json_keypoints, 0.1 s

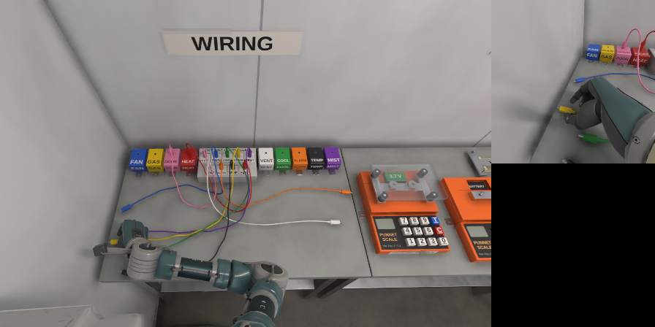R 401 201 41, -1 63 -78, 100 2 0, 13, tips 15 27 125, 15 67 126, 7 43 74, -10 40 66, -21 39 60. Base. Camera 114 -176 910, 54 -2 -84, -2 -100 1
{"arm": {"points": [402.7, 125.6, 134.3, 385.1, 200.8, 41.1, 417.8, 201.5, 41.1], "thumb": [15.1, 27.3, 124.5], "index": [15.3, 66.6, 125.9], "middle": [6.7, 43.3, 73.8], "ring": [-9.8, 40.1, 66.0], "little": [-21.4, 39.2, 59.7]}, "base": [0.0, 0.0, 0.000]}

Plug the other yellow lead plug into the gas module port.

{"arm": {"points": [405.6, 139.4, 114.1, 388.0, 214.6, 20.9, 420.3, 215.3, 21.0], "thumb": [15.6, 26.9, 124.5], "index": [15.9, 66.5, 125.9], "middle": [6.6, 43.0, 73.6], "ring": [-9.8, 40.2, 66.0], "little": [-20.7, 39.5, 58.9]}, "base": [-0.1, -0.1, 0.000]}
